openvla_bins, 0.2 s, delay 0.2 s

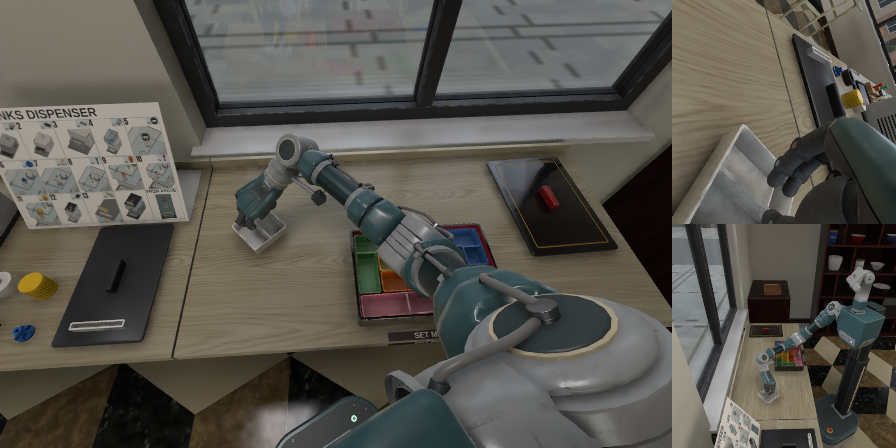R -199 -11 784, -28 37 89, -70 55 -45, 17, tips 15 30 124, 24 63 126, 6 63 125, -10 40 66, -21 39 60. Base. Head -29 56. Camera 701, 0 -56 -83

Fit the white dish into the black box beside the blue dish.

128 132 135 128 128 128 47 128 128 128 128 128 128 128 128 128 128 128 128 128 128 128 128 128 128 128 128
